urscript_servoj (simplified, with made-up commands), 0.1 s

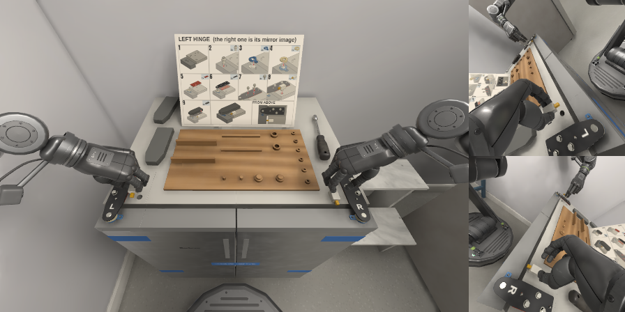R joints 77 75 -69 111 118 -73 -57, 381 -268 60, -2 1 -100, 1 100 1, 25, tips 15 26 124, 24 67 125, 6 66 125, -10 40 66, -21 39 59. L joints 93 79 -89 119 115 -61 -60, 380 258 58, 15 0 -99, 0 100 0, 13, tips 15 -33 124, 21 -61 125, 6 -61 125, -10 -43 56, -22 -42 51. Torso joints 226. Base. Head 0 43. Camera 125 1 470, 65 0 -76, 0 -100 0
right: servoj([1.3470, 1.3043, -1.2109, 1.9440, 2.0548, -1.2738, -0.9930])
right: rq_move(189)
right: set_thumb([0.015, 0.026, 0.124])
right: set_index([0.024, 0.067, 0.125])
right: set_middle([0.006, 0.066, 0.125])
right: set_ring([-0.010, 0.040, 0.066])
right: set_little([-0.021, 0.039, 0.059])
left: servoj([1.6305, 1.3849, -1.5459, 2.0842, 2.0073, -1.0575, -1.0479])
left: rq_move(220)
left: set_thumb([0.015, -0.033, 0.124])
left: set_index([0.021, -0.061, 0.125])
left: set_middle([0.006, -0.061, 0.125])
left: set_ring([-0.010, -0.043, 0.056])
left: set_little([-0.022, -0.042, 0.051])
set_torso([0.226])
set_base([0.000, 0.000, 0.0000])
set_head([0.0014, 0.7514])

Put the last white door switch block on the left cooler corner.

right: servoj([1.3473, 1.3045, -1.2110, 1.9443, 2.0540, -1.2739, -0.9927])
right: rq_move(188)
right: set_index([0.023, 0.067, 0.126])
right: set_little([-0.022, 0.040, 0.059])
left: servoj([1.5912, 1.3971, -1.5627, 2.0815, 1.9923, -1.0249, -1.0838])
left: rq_move(255)
left: set_thumb([0.021, -0.078, 0.098])
left: set_index([0.020, -0.037, 0.114])
left: set_middle([0.005, -0.038, 0.112])
